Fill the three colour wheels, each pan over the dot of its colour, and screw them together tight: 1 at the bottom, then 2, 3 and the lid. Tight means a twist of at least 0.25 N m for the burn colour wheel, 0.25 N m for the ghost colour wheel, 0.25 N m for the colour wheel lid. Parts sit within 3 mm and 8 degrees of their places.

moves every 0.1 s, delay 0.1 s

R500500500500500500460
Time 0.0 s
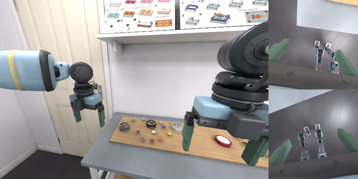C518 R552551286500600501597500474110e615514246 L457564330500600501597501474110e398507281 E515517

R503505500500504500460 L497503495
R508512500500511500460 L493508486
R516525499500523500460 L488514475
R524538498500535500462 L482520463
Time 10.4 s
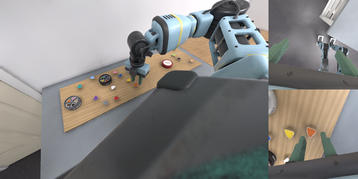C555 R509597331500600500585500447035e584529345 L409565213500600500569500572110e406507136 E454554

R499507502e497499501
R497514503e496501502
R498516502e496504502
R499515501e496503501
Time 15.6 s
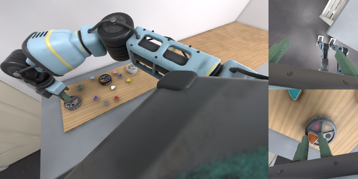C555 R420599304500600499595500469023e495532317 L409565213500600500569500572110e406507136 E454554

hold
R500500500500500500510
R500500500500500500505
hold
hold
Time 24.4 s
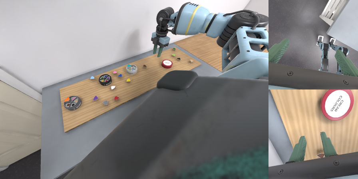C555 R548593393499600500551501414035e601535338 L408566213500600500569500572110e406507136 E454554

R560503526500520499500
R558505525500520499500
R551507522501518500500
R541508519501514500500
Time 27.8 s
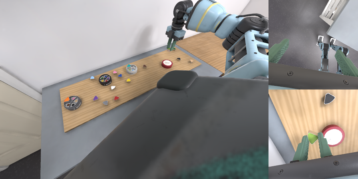C555 R566588400499600501557501418023e607537335 L408566213500600500569500572110e406507136 E454554

R440500469499456500500e487494508
R440501469499455500500e482492510 Le501497500
R440501469499455501500e477493512
R441500469499456501500e473493513
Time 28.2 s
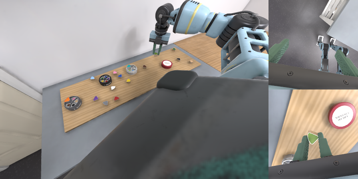C555 R540589387500600500596500472023e601535338 L408566213500600500569500572110e406506136 E454554

R440499470500455501500
R441501470500455500500
R443504470499457500500
R450505474499462500500
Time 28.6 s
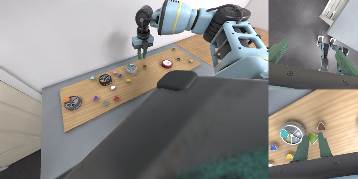C555 R514588373500600500592500538023e588532344 L408566213500600500569500572110e406506136 E454554

R459506479500469501500e467495506
R472505485500479501500
R483503491500487501500
R492502496500494500500
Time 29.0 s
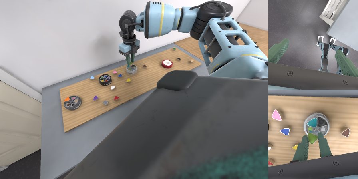C555 R498591365500600500568500573023e573531347 L408565213500600500569500572110e406506136 E454554

hold
hold
hold
hold
R501505501499500501500
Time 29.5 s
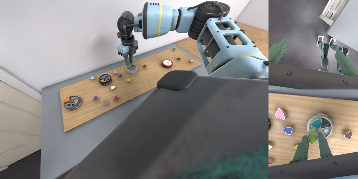C555 R497591364500600500567500574023e572531348 L408565213500600500569500572110e406506136 E454554

R501511501
R501514500
R500513500
R500510500
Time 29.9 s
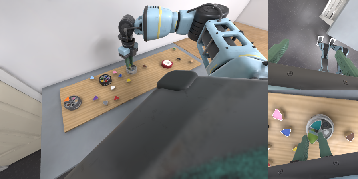C555 R497595364499600499567501574023e573532348 L408565213500600500569500572110e406506136 E454554

R500507500
R500506500
R500505500
hold
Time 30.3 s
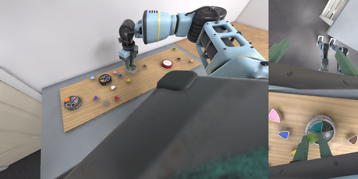C555 R497598364499600499567501574023e572534348 L408565213500600500569500572110e406506136 E454554

hold
hold
R500500500500500500505
hold
hold
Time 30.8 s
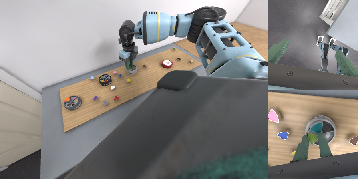C555 R497599364499600499567501574026e572534348 L408565213500600500569500572110e406506136 E454554

hold
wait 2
R500495500
R502490501500500500507
R512489506500503500500
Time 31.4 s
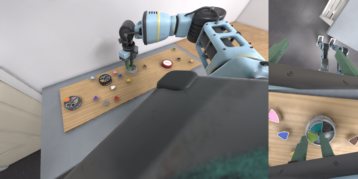C555 R497598364499600499567501574028e572534348 L408565213500600500569500572110e406506136 E454554

R526492511500506500500
R542499518501509500500
R552505523501511500500
R547508520500510499500e533503490
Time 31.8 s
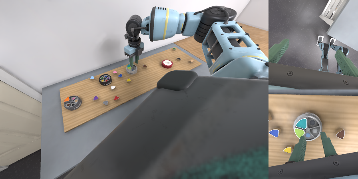C555 R508595369499600500573500569035e582534346 L408565213500600500569500572110e406506136 E454554

R534506515500508499500
R516503508
R505502502
R500500500
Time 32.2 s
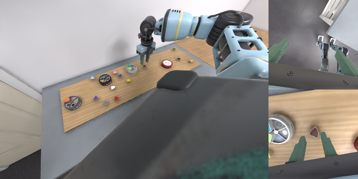C555 R523598376500600500580500560035e592536342 L408566213500600500569500572110e406506136 E454554

hold
R500501500
R500506500500501500500
R501512499
R500515499500501500500
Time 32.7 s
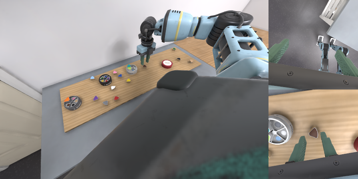C555 R523599376500600500580500560035e592536342 L408566213500600500569500572110e406506136 E454554

R500513499
R500509500
R500506500
hold
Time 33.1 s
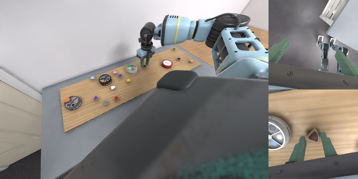C555 R523604376500600500581500559035e592537343 L408566213500600500569500572110e406506136 E454554

hold
R500500500500500501485
hold
hold
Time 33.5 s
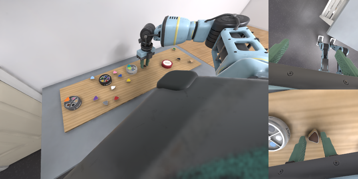C555 R523605376499600500581500559025e592538342 L408566213500600500569500572110e406506136 E454554

hold
hold
hold
R500486500
R499471500500501500500
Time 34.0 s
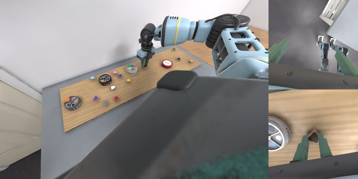C555 R523605376499600500581500559023e592538342 L408566213500600500569500572110e406506136 E454554

R495461496500504500500
R489461491500509499500
R478475484500517499500e485489504
R467491477500525500500e478490507 Le499503500
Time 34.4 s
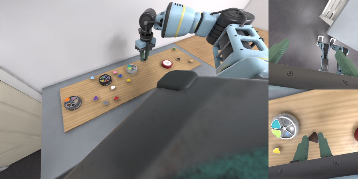C555 R520589373499600501587500550023e592535343 L408566213500600500569500572110e406506136 E454554

R459499470500532500500e471492509
R454500466500536500500e466492509
R451500463500539500500
R450500462500540500500
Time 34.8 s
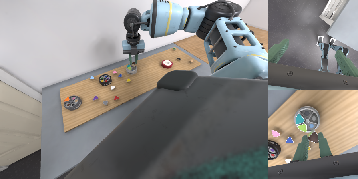C555 R502588359500600501600500503023e580530346 L408565213500600500569500572110e406507136 E454554

R448500462500541501500
R447500461500542501500e448492501
R447500460500543501500e446490497
R447500460500543501500e445492493
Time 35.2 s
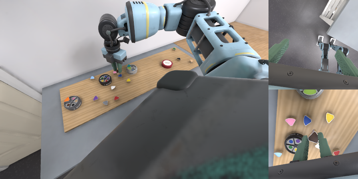C555 R479588342500600500583500444023e558527348 L408566213500600500569500572110e406507136 E454554

R447500460500543500500e442493488
R446500460500543500500
R446500460501543501500
R447501460500543501500
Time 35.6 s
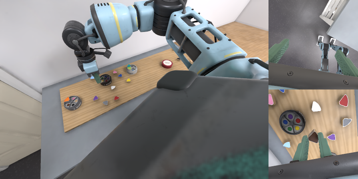C555 R456588325501600500533500406023e533524343 L408566213500600500569500572110e406507136 E454554

R447501460500543501500
R448502461501542501500e449499465
R452504464501538501500e453501463
R459505470500532501500e462504466
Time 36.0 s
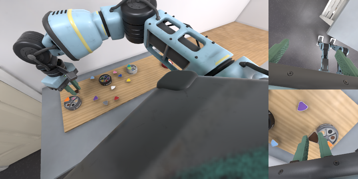C555 R433589307500600500471500404023e509524330 L408566213500600500569500572110e406507136 E454554

R471505479500523501500
R482504487501515501500
R492503494500508500500
R497501499
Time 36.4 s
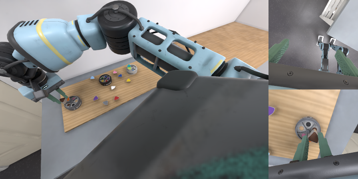C555 R422591299500600500443500418023e496526318 L408566213500600500569500572110e406507136 E454554

R499500501500500501500
R500500500
hold
hold
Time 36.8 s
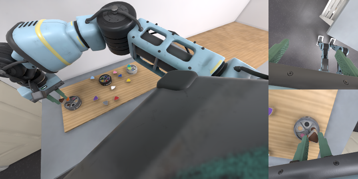C555 R421591298499600500442500419023e496526317 L408566213500600500569500572110e406507136 E454554

R500504500
R501509500
R501512500
R500513501
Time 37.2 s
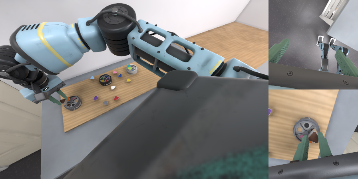C555 R421594298499600500442499418023e496527317 L408566213500600500569500572110e406507136 E454554

R500512501
R500509500
R500506500
R500505500
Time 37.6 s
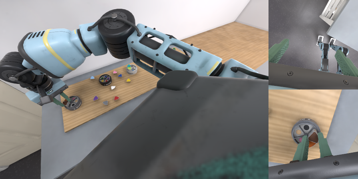C555 R421598299499600500442500418023e495530317 L408566213500600500569500572110e406507136 E454554

hold
hold
hold
R500500500500500499505
hold
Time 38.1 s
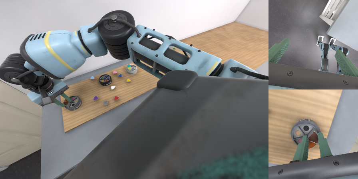C555 R421599299499600500442499419023e495531317 L408566213500600500569500572110e406507136 E454554

hold
hold
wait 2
R500495500
R501490500500499500507
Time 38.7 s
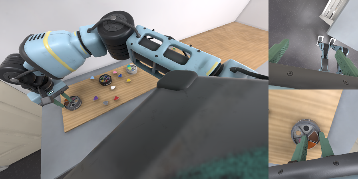C555 R421599299500600500442500419028e495531317 L408566213500600500569500572110e406507136 E454554

R508487501500495500500
R518487503500490500500
R534491507500482500500
R548497509500474500500
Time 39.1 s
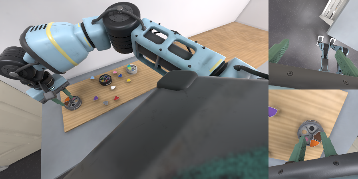C555 R427594300500600500452500413035e498527320 L408566213500600500569500572110e406507136 E454554

R557499511499469500500
R561500511499466500500
R563502512500465499500e551495529
R563505511500465499500e553497525
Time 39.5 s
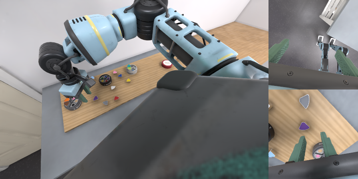C555 R452594304499600500497500400035e518524336 L408566213500600500569500572110e406507136 E454554

R560508511499467499500e552503521
R554509510499470499500e550505517
R540508507500478499500
R525506504500486499500
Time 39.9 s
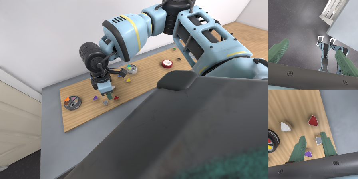C555 R476596309499600500542500409035e540524345 L408565213500600500569500572110e406507136 E454554

R511503502
R503502501500498500500
hold
R500500500
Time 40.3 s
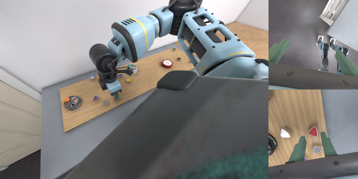C555 R481598310499600500550500414035e547525347 L409565213500600500569500572110e406507136 E454554

R500501500
R500506500500501499500
R500513501
R500515501
R501514500
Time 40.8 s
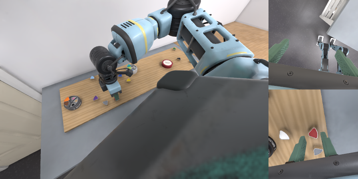C555 R481600310500600500550500413035e546526347 L409565213500600500569500572110e406507136 E454554

R500510500
R500506500
hold
hold
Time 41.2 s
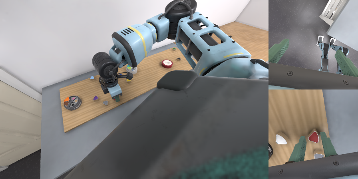C555 R481605310500600500550500413035e545529347 L409565213500600500569500572110e406507136 E454554

R500500500500500500485
hold
hold
hold
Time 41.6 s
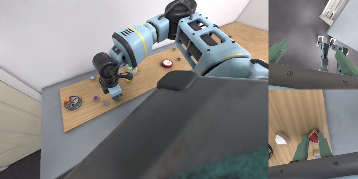C555 R481605310500600500550500413023e545529347 L408565213500600500569500572110e406507136 E454554

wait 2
R500486500
R499470501
R494461509e504480497
R488462518500499500500e503481497
